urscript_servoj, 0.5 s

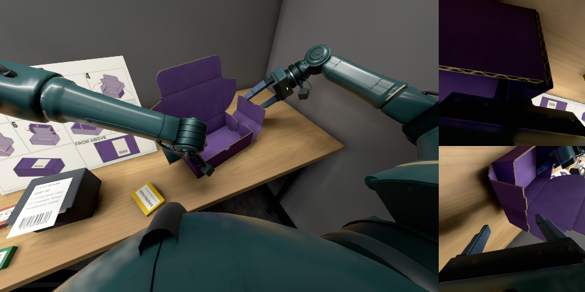R joints 74 66 -67 85 125 -71 4, 521 -280 117, 20 73 -65, -24 68 69, 96. L joints 108 5 -116 110 -112 80 -53, 439 9 23, 54 17 -82, -30 95 0, 16. Torso joints 323. Base. Head -16 48. Camera 104 -22 399, 65 -19 -74, -28 -96 0
servoj([1.2888, 1.1447, -1.1698, 1.4840, 2.1835, -1.2463, 0.0762]) # right
rq_move(31) # right
servoj([1.8807, 0.0861, -2.0293, 1.9254, -1.9467, 1.3992, -0.9223]) # left
rq_move(217) # left
set_torso([0.323])
set_base([0.000, 0.000, 0.0000])
set_head([-0.2856, 0.8305])

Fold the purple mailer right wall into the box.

servoj([1.2853, 1.1370, -1.1709, 1.4720, 2.1828, -1.2463, 0.0694]) # right
servoj([1.8693, 0.0717, -2.0545, 1.9274, -1.9867, 1.3961, -0.8983]) # left
rq_move(219) # left
set_base([0.000, 0.000, 0.0006])
